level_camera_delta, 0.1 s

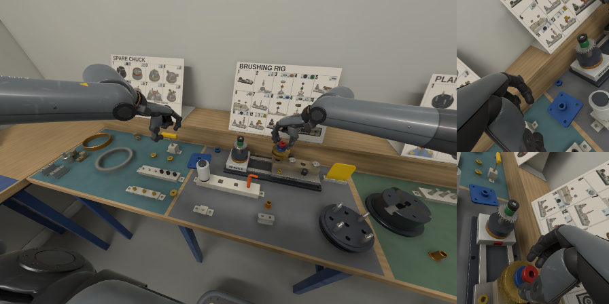R 211 370 466, 1 100 -1, -60 1 80, 36, tips 17 21 124, 26 73 125, 6 73 125, -13 40 67. L -211 312 439, -1 100 0, -43 0 -90, 29, tips 17 -15 108, 27 -77 109, 6 -44 75, -13 -40 67. Base. Head 15 42. Camera 1400, 0 67 74, 100 0 0

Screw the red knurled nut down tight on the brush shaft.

R501500500500455501501t500500500i500499500m500500500r500500500 L500500500500500500501t500500500i499499500m500500500r500500500 B500500500
